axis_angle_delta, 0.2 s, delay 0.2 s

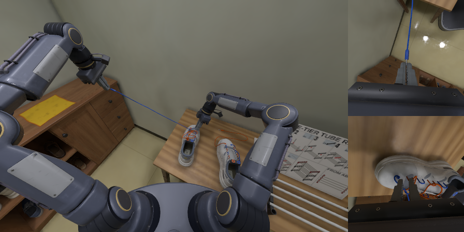R 505 -157 902, -28 33 -90, -95 1 30, 13. L 521 324 1213, 21 -6 -98, -96 18 -22, 2. Base. Head 0 49. Camera 52 0 1538, 66 0 -75, 0 -100 0

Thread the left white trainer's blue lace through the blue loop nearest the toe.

right position: 1.7 -2.0 5.4; rotation: 0.67 -0.72 0.18 0.1
left position: 0.0 0.1 0.1; rotation: 0.76 0.35 0.55 0.2; gripper: 0.0
base: 0.0 0.0 0.0
head: 0.1 0.0
